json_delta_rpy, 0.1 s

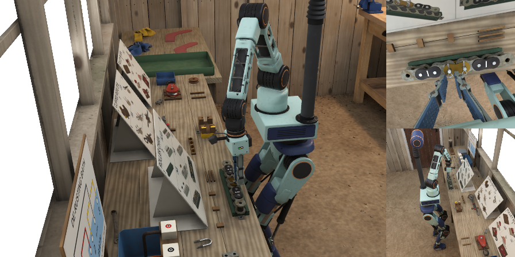R 247 383 78, -7 0 -100, 11 -99 0, 21. Base. Camera 523 1754 1007, -7 -88 -46, -99 10 -3

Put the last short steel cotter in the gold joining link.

{"arm": {"position": {"x": -0.3, "y": -0.4, "z": 4.5}, "grip": 0.20}}
